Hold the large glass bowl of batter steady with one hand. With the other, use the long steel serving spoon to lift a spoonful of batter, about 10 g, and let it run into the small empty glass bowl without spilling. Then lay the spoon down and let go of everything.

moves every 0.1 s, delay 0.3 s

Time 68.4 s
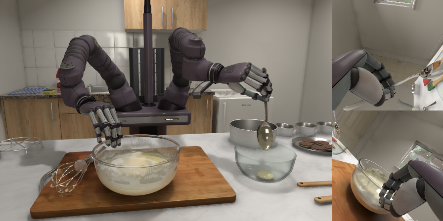C512 R468557419540581457555442441000t516535639i522547641m504549641r487556635l472545621e417487536 L578528438582556490476550583000t514465639i519453640m504454639r487457636l473457620e518481553

hold
hold
hold
hold
hold
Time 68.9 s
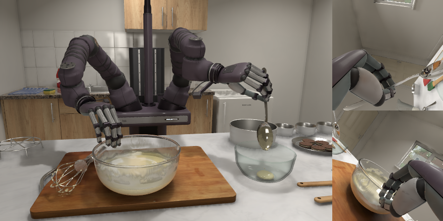C512 R468557419540581457555442441000t516535639i522547641m504549641r487556635l472545621e417487536 L578528438582556490476550583000t514465639i519453640m504454639r487457636l473457620e518481553

hold
hold
hold
hold
hold
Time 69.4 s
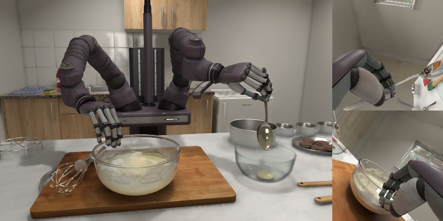C512 R468557419540581457555442441000t516535639i522547641m504549641r487556635l472545621e417487536 L578528438582556490476550583000t514465639i519453640m504454639r487457636l473457620e518481553

hold
hold
hold
Lt502472488r501502499
hold
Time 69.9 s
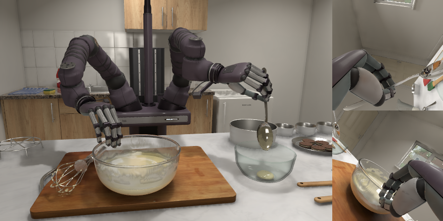C512 R468557419540581457555442441000t516535639i522547641m504549641r487556635l472545621e417487536 L578528438582556490476550583000t514465639i519453640m504454639r487457636l473457620e518481553

hold
hold
hold
hold
L504497503498503503500
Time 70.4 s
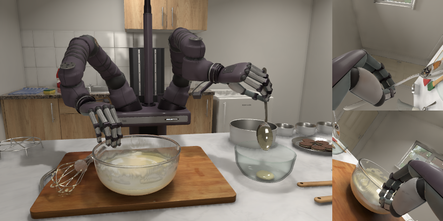C512 R468557419540581457555442441000t516535639i522547641m504549641r487556635l472545621e417487536 L578528438582556490476550583000t514465639i519453640m504454639r487457636l473457620e518481553

L509495505496506505500
L516493508493510509500
L520493509492513511500e510476519
L523494510491515513500
L522495509490516514500
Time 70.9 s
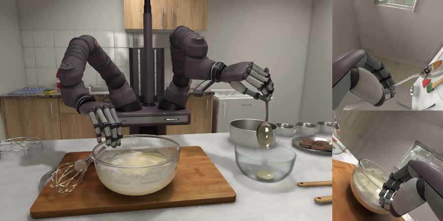C512 R468557419540581457555442441000t516535639i522547641m504549641r487556635l472545621e417487536 L579527438580558485478552583000t514465639i519453640m504454639r487457636l473457620e519479555

L520496507491515513500
L519498506492513512500e509493507
L516500506493511511500e521492507
L513501506492511511500e539488513
L509500506492512511500e553487518
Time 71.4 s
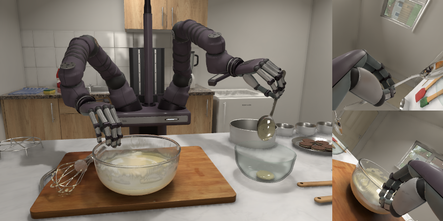C512 R468557420540581457555442441000t516535639i522547641m504549641r487556635l472545621e417487536 L588526440562568461486559579000t514465639i519453640m504454639r487457636l473457620e522470563

L494500510491513511500e555485524
L474502516490514511500e547485529
L454504521490514511500e535485530
L443506524491513510500
Rt505526490i496475484r501495498 L440508525492512510500
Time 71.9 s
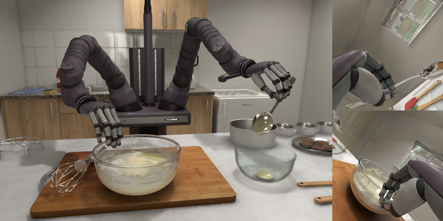C512 R469557419540581457556442441000t516535639i522547641m504549641r487556635l472545621e417487536 L590527442542571444489565575000t514465639i519453640m504454639r487457636l473457620e538464569

L439510526493512509500
L439512525493512509500
L440512524493511509500
L440514523494511509500
Ri497476485m501488493 L440515523494510509500
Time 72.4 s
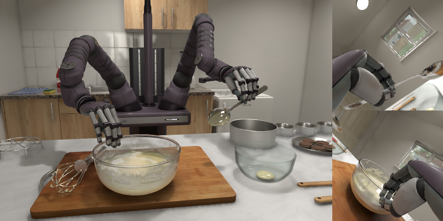C512 R469557420540581457556442441000t515535639i520547641m504549641r488556635l472545621e417488536 L565531451520568429492573568000t514465639i519453640m504454639r487457636l473457620e549458581

L440516523494510508500
L440518522495509508500
L440519522495508507500
L441521522496507507500l503500500
L441523522496507506500
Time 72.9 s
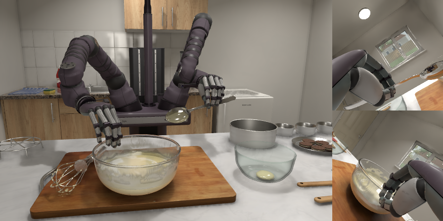C512 R468557419540581457555442441000t516535639i522547641m505549641r488556635l472545621e417488536 L537537460500562421492578562000t514465639i519453640m504454639r487457636l473457620e548458582

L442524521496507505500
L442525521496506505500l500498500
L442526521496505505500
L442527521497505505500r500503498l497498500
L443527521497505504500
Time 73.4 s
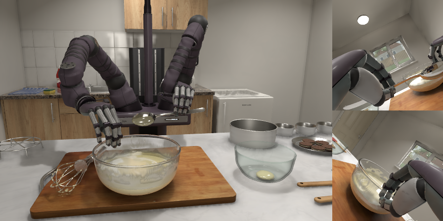C512 R468557419540581457555442441000t516535639i522547641m505549641r488556635l472545621e417488536 L511547469486556418492581557000t514465639i519453640m504454639r488457636l476456620e542461575

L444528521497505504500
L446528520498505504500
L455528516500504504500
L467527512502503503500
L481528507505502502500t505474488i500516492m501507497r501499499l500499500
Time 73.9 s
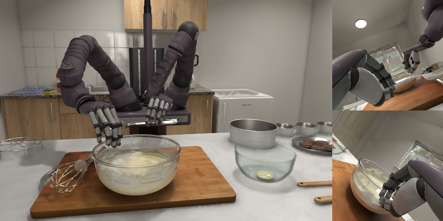C512 R468557419540581457555442441000t516535639i522547641m505549641r488556635l472545621e417488536 L486559477477551417490584554000t514465639i519453640m504454639r487457636l473454620e530470562

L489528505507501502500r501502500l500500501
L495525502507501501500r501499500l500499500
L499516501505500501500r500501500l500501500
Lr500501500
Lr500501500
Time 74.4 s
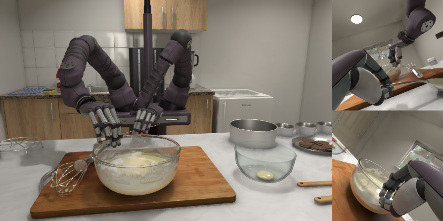C512 R468557419540581457555442441000t516535639i522547641m505549641r488556635l472545621e417488536 L473571481472554421489580559000t512460638i515453641m504454639r488459634l473454620e521480555

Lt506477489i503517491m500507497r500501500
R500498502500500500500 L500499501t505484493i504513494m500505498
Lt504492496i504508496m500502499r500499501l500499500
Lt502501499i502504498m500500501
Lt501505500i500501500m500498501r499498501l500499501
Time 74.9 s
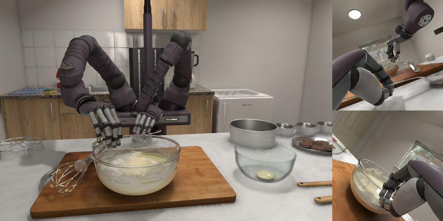C512 R468557419540581457555442441000t516535639i522547641m505549641r488556635l472545621e417488536 L473575481472557423489578562000t512460637i517453641m504455639r488460634l473455620e521481553

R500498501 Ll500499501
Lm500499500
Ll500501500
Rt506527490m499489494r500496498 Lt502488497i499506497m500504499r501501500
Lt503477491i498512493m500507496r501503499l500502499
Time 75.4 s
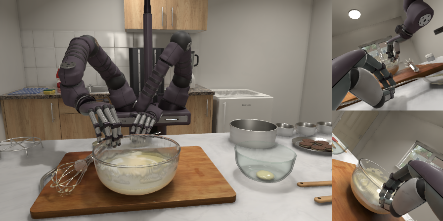C512 R468557420540581458556442441000t516535639i522547641m505549641r488556635l472545621e417487536 L473575481472557423489578562000t514465637i521454641m504453640r487458635l473453621e521482553

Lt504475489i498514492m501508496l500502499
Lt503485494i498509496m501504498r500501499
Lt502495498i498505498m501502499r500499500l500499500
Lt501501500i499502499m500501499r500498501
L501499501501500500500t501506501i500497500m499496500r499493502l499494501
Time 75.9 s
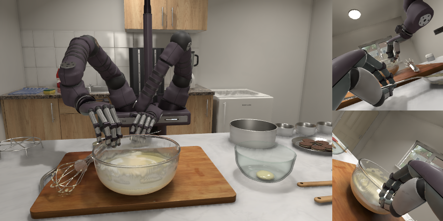C512 R468557420540581458556442441000t516534639i522547641m503549641r488556635l472545621e418487536 L473575481472557423489578562000t514458635i523456640m504455640r488461635l473455620e521482553

L501499501503500500500t500517502i502485501m499486501r499487501l500487501
L500498501506500499500t500525502i500478501m499480502r499476501l500483501
L500498500509500498500t500522502i500480501m500485501r500481500l501481500
L500498499512499497500t501514501i499490500m501490500r501490499
L500498498515499496500t501507501r500494500
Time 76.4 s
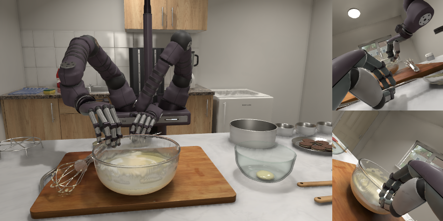C512 R468557420540581458556442441000t516534639i522547641m503549641r488556635l472545621e418487536 L473575481472558424489577563010t514470637i523445641m503446640r487450636l472445621e521481554

L499499498518499496500t501504501r500496500
L499500497520499496500t501504502i499501500
L499501497521499496500t500503502
L499501496521499496500
L499501495520499496500i500501499
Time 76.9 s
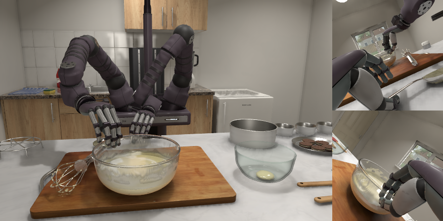C512 R468557420540581458556442441000t516534639i522547641m503549641r488556635l472545621e418487536 L473575481476574437491563577038t515485639i522431641m504432641r487432636l473430621e524474559

L499500494519499496500
L499500494516499497500t499506501m500501500
L499500495514500497500
L500500498510500498500
L500500499507500499500t498505500
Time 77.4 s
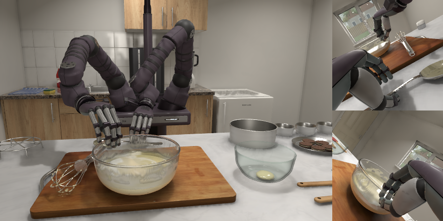C512 R468557420540581458556442441000t516534639i522547641m503549641r488556635l472545621e418487536 L473576479482591462492538592035t516482640i521432641m504432641r487432636l473430621e525468565

Rt506528489m501488493
hold
Lt499503499
hold
hold
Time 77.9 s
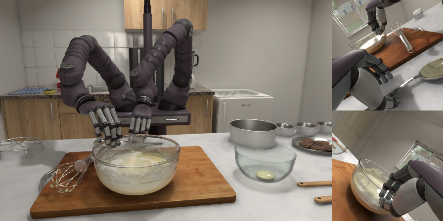C512 R468557420540581458556442441000t516534639i522547641m503548641r488556635l472545621e418487536 L473577479484595473493526596037t515485640i521432640m504433641r487432636l473430621e524467566

Lt499501500
Lt499500500
hold
Lt500499500
hold
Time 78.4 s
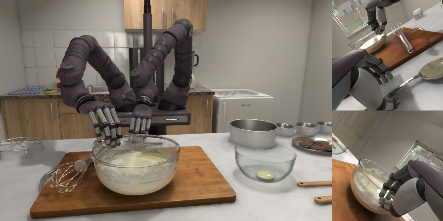C512 R468557420540581458556442441000t516534639i522547641m503548641r488556635l472545621e418487536 L473577479484595473493526596039t515486639i521432640m504433641r487432636l473430621e524467566

Lt500498500
hold
L501499501t500498500
hold
R501499501t503516495i497486493m501493496r500498499 L501496502
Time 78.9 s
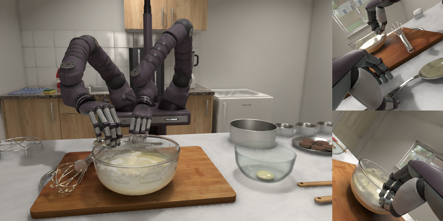C512 R468557420540581458556442441000t516534639i522547640m503548641r488556635l472545621e418487536 L473577479484595473493526596037t515485639i521432640m504433641r487432636l473430621e524467566

Rt500501500i500499500m500499500r500499500 L501490506
Rt500498500i501502500m500502500r500502500l500502500 L500482508
Rt501496500i501504500m500504500r500504500l500505500 L500472509
Rt501491500i500511500m500509500r501505499l500515500 L502464509
R501498501t500488500i499513499m501511499r500511500l501512500 L507457511
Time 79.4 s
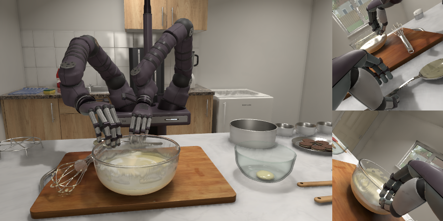C512 R468556420540581458556442441000t515533639i521548641m503549642r488556636l472545621e418487536 L473575479484595473493526596036t515484639i521432640m504433641r487432636l473430621e524466567

R500494503t499493500i499509499m501508499r500506501l501507500 L513453513
R498484505t499499500i500503500m501503499r499500501l500507500 L518449517
R496475507r500495500 L522448519
R493466509i500499500m500499500 L522448520
R491464512t500496500i500503500m500503500r500502500l500505500 L520453518
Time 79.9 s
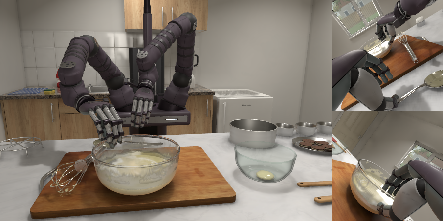C512 R468556420540581457555442441024t515522639i521561640m504561640r488566636l473558621e417487536 L475559484484595473493526596036t515484639i521432640m504433641r487432636l473430621e529458576

R486463517 L516462515
R481463523i500503500 L512474510
R474463530l500501500
R469463535 L503495503
R467465537
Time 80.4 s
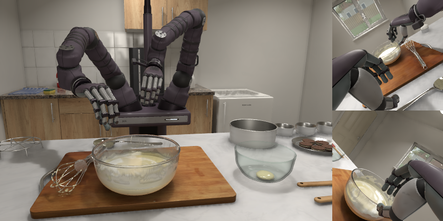C512 R464542424540581457555441441029t515520639i521564641m504564640r487565636l473567620e416479542 L484539491484595473493526596036t515484639i521432640m504433641r487432636l473430621e542451593

R470469534
R477475527
R485483518
R492491510
hold
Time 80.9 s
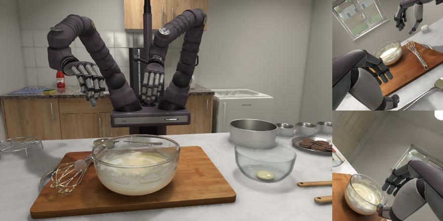C512 R451527438540581457555441441030t515519639i521564641m504564640r487565636l473567620e409466557 L485537492484595473493526596036t515484639i521432640m504433641r487432636l473430621e544450595

R500498502
hold
hold
hold
hold
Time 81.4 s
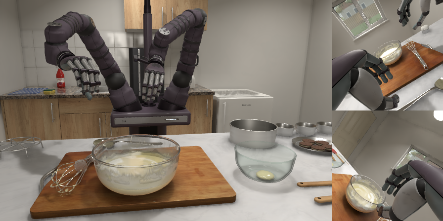C512 R448524441540581457555442441030t515519639i521564641m504564640r487565636l473567620e407463562 L485537492484595473493526596036t515484639i521432640m504433641r487432636l473430621e544450595

hold
hold
hold
hold
hold
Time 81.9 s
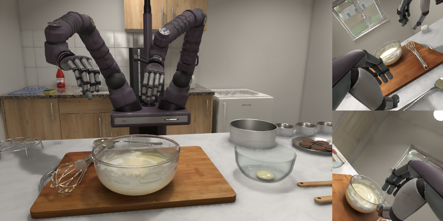C512 R448524441540581457555442441030t515519639i521564641m504564640r487565636l473567620e407463562 L485537492484595473493526596036t515484639i521432640m504433641r487432636l473430621e544450595

hold
hold
hold
hold
hold
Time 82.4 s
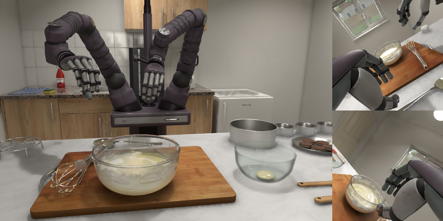C512 R448524441540581457555442441030t515519639i521564641m504564640r487565636l473567620e407463562 L485537492484595473493526596036t515484639i521432640m504433641r487432636l473430621e544450595

hold
hold
hold
hold
hold
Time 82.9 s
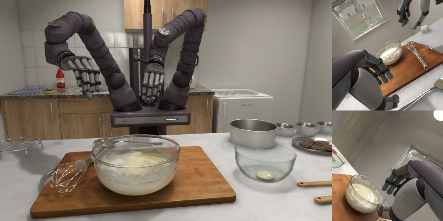C512 R448524441540581457555442441030t515519639i521564641m504564640r487565636l473567620e407463562 L485537492484595473493526596036t515484639i521432640m504433641r487432636l473430621e544450595

done
